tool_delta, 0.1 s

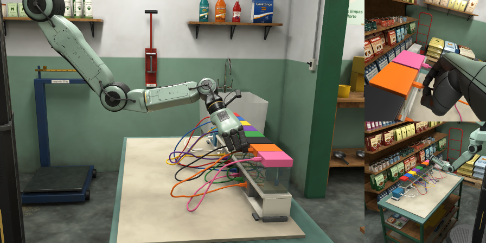R 218 396 1178, 40 91 -3, 8 -7 -99, 0, tips 18 47 129, 25 65 133, 8 53 81, -14 50 72. Base. Camera 595, 0 24 97, 100 -2 0

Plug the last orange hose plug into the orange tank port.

R497498500500500499500t507518489i504480486m500500500r500500500 B500500500
